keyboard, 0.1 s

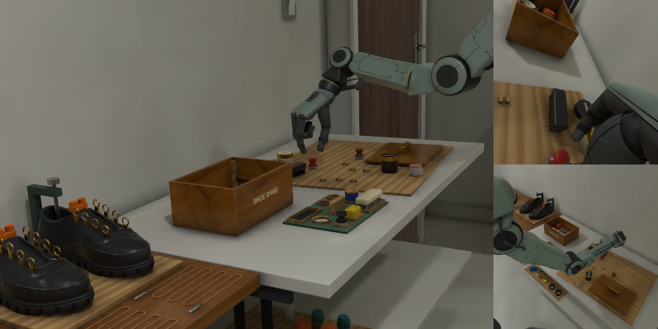R 165 408 1819, 0 100 0, -93 0 -38, 18, tips 19 30 148, 20 83 150, 8 52 89, -13 49 80. Base. Camera 481, -1 24 97, 100 5 0

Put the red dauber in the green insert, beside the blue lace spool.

> f3
